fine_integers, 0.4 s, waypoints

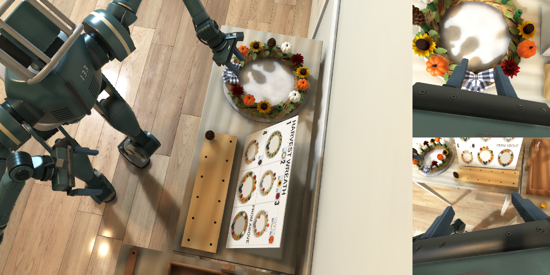R 356 -120 1127, 47 60 -65, 80 -59 3, 110. L 346 525 903, 52 24 -82, 42 -91 0, 50. Base. Camera 854 -151 2336, -26 25 -93, 73 69 -2
35647,-12046,112651,-22841,-11731,-10818,11000,34580,52548,90345,-28121,-6128,-8829,4965,0,0,0

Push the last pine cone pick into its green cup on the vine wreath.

35667,-12049,112675,-22841,-11729,-10817,11000,39679,37909,89700,-29834,-798,-9378,4965,-2,-2,1
